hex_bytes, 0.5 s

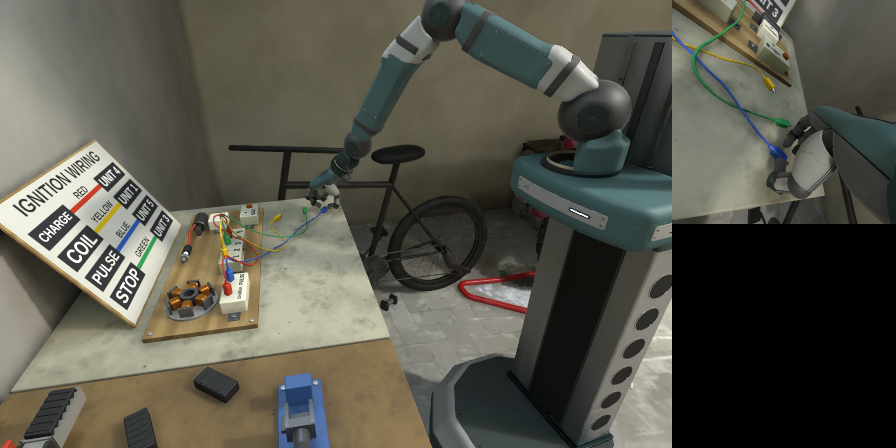R -57 495 1030, 4 99 9, -92 0 39, 11, tips 17 28 106, 17 65 108, 7 44 74. Base. Camera 1327, -2 47 88, 100 5 0

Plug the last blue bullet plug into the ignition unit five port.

80C80B8927F87E57C8F798068417E88087A27E88007FF7F1800800800
